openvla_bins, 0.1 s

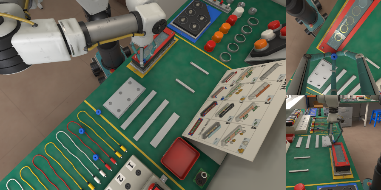R 0 -163 723, 1 36 93, 82 53 -21, 20, tips 0 -14 199, 16 9 199, -13 10 199. Base. Camera 1483, -1 -36 -93

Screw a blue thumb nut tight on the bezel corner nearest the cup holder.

128 128 128 128 145 169 7 128 128 128 128 128 128 128 128 128 128 128 128
